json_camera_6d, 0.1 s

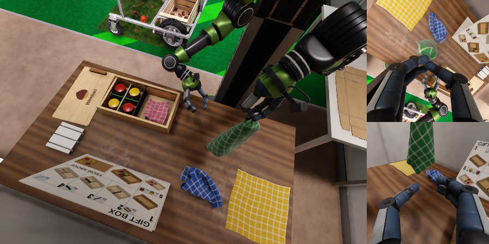R 68 -65 731, 27 95 -18, -90 18 -40, 34, tips 0 -26 146, 12 25 147, -12 25 147. L 189 -21 460, -14 57 81, -95 14 -26, 0, tips 0 5 141, 12 -7 145, -12 -7 144. Base. Camera 813, 7 -41 -91
{"right": {"position": [0.068, -0.065, 0.731], "rotation": [0.341, -0.269, -0.901, -0.900, 0.185, -0.396], "gripper": 0.034, "thumb": [0.000, -0.026, 0.146], "index": [0.012, 0.025, 0.147], "middle": [-0.012, 0.025, 0.147]}, "left": {"position": [0.189, -0.021, 0.460], "rotation": [0.262, 0.807, -0.529, -0.955, 0.137, -0.263], "gripper": 0.000, "thumb": [0.000, 0.005, 0.141], "index": [0.012, -0.007, 0.145], "middle": [-0.012, -0.007, 0.144]}, "base": [0.000, 0.000, 0.000]}

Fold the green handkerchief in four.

{"right": {"position": [0.068, -0.065, 0.731], "rotation": [0.341, -0.269, -0.901, -0.900, 0.185, -0.396], "gripper": 0.034, "thumb": [0.000, -0.026, 0.145], "index": [0.012, 0.025, 0.146], "middle": [-0.012, 0.025, 0.146]}, "left": {"position": [0.189, -0.021, 0.460], "rotation": [0.262, 0.807, -0.529, -0.955, 0.137, -0.263], "gripper": 0.000, "thumb": [0.000, -0.007, 0.135], "index": [0.012, 0.004, 0.140], "middle": [-0.012, 0.004, 0.139]}, "base": [0.000, 0.000, 0.000]}
